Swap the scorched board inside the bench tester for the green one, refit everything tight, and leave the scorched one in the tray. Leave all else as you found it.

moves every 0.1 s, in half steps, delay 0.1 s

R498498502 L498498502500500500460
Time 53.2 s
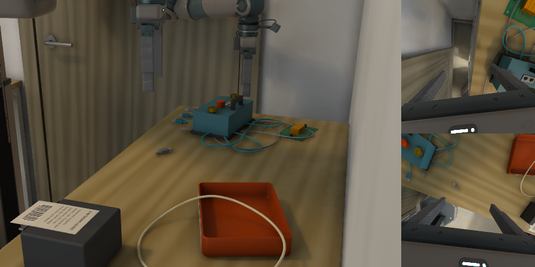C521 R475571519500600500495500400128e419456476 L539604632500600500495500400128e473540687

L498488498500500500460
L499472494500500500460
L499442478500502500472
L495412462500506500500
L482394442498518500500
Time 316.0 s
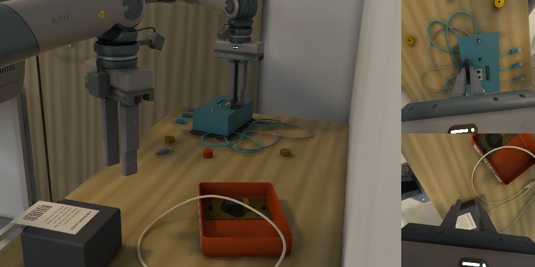C521 R469588438499600500567501425042e408532379 L528600581500600500411500546010e475523647

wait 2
L498496500
L498492502
L498494502
L498500500
hold
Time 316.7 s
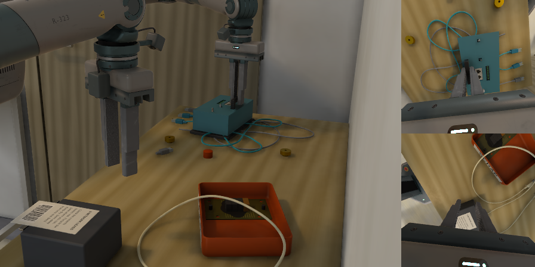C521 R469588438499600500567501425042e408532379 L529600582500600500411500545010e474523647

L496500499
hold
hold
L496498501500500500517
hold
hold
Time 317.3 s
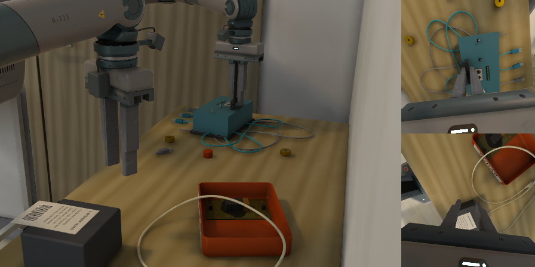C521 R469588438499600500567501425042e408532379 L528601581500600500411500545010e474523647

hold
L498490498
L498476498
L491454495500498500500
L478432489500494500500e497472496
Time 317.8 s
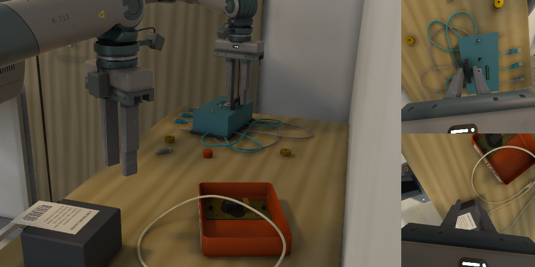C521 R469588438499600500567501425042e408532379 L528599581500600500411500545027e474523647

L454432476500486500515
L424452456500474500500
L398480443502464500500
L387502436500460500500
L385516437500458502500e510490485
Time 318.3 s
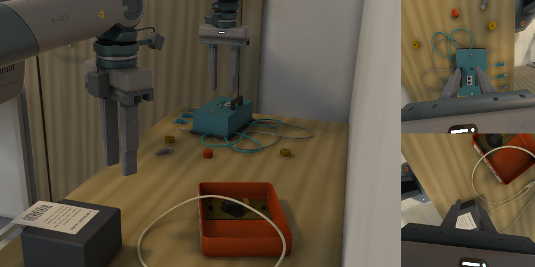C521 R468588438499600500567501425042e408532379 L518589575501600500406500534042e473518648

L387532438498458502500
L393548441500456502500
L402570446500456502500
L413582451500458502500
L419588454498460502500
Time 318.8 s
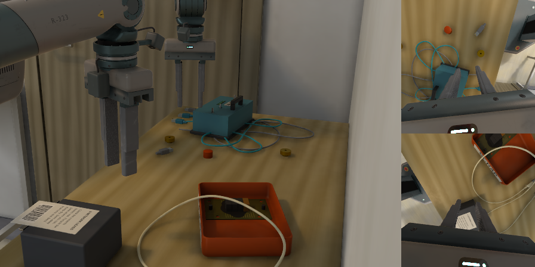C521 R468588437499600500567501425042e408532379 L496597563501600501400501503042e476518644

L431580463498464500500
L446562473498472500500e524522469
L465538482498482500500
hold
hold
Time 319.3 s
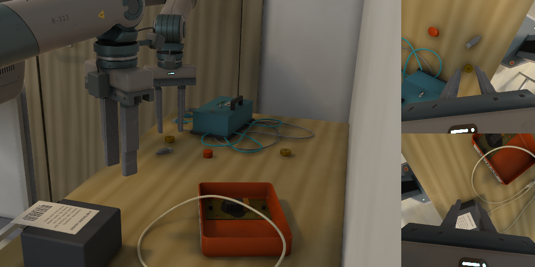C521 R468588437499600500567501425042e408532379 L482613555500600501402500479042e482523637

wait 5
L500500500
hold
hold
L498498500
hold
hold
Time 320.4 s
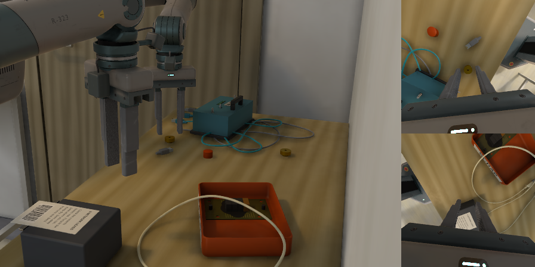C521 R468588437499600500567501425042e408532379 L482614555500600500402500478042e482524637

L498510502
L498522502
L497532504
L498532502500502500500
L498522502
L498510500
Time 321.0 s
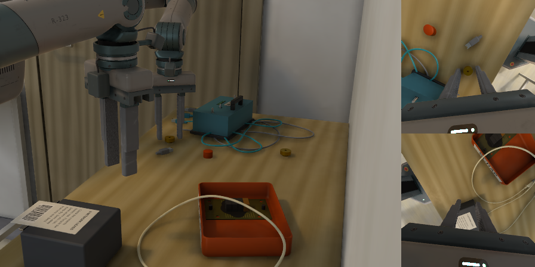C521 R468588437499600500567501425042e408532379 L482617555500600500402500478042e482526637

hold
L496498501500500500495
hold
L498498500500500500495
hold
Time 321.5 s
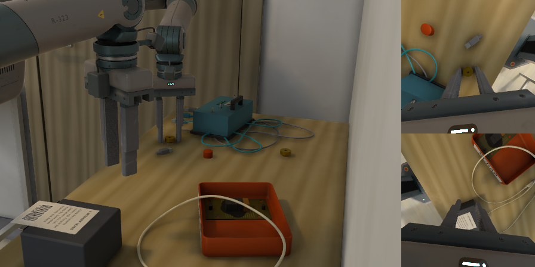C521 R468588437499600500567501425042e408532379 L482619556500600500402500479037e482527637

L498498500500500500495
hold
L498498500500500500495
hold
L498498500500500498495
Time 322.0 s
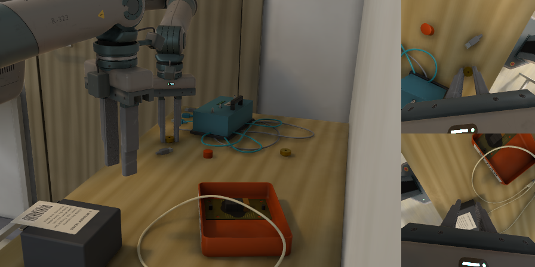C521 R468588437499600500567501425042e408532379 L482619556500600500402500479025e482527637

hold
L498498500500500500495
hold
L498498498500500500504
hold
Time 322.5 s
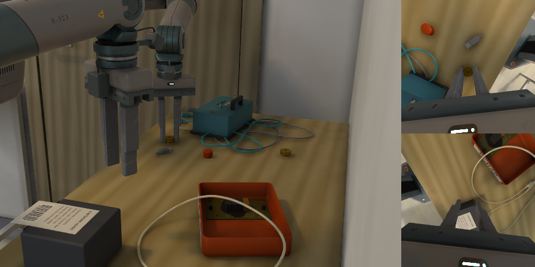C521 R468588437499600500567501425042e408532379 L482619556500600500402500479025e482527637

hold
L498498500
hold
L498492500
L500478500
L509458505500494500500
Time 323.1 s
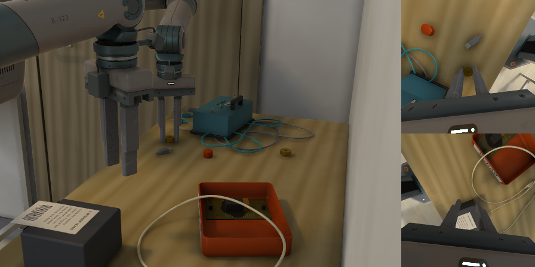C521 R468588437499600500567501425042e408532379 L482619556500600500402500479025e482527637

L524434515500484500500
L542418527500472500500
L555408533500464500500e472460532
L564410540502460500500
L574418543502458500500
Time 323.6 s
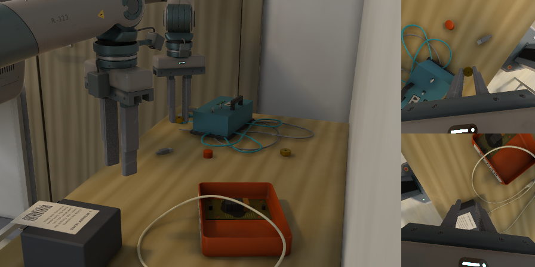C521 R468588438499600500567501425042e408532379 L490605560500600500407500464025e478522642

L581436548502458500500
L588456553500458500500
L579474550500464498500
L564486538500472498500
L540492525502458498500e500494498
